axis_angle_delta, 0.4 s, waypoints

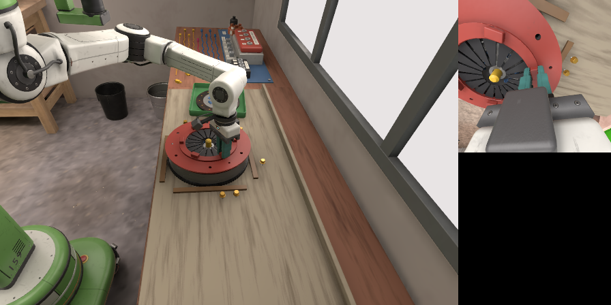R 752 170 126, 2 -3 -100, 58 -81 4, 15. Base. Camera 734 -451 696, 4 73 -68, 100 0 6

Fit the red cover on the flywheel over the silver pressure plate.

position: 0.0 -0.1 -0.4; rotation: 0.95 0.30 0.04 1.4; gripper: 0.0
base: 0.0 0.0 0.0
